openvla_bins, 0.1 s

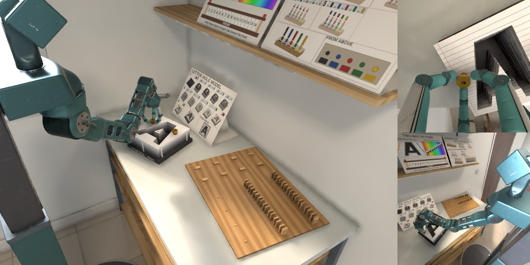R -241 -68 1492, -1 83 55, -4 55 -83, 33, tips 0 -25 152, 21 12 152, -22 13 152. Base. Camera 1713, 1 -83 -55

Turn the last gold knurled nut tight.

128 128 128 128 128 128 68 128 128 128 128 128 128 128 128 128 128 128 128
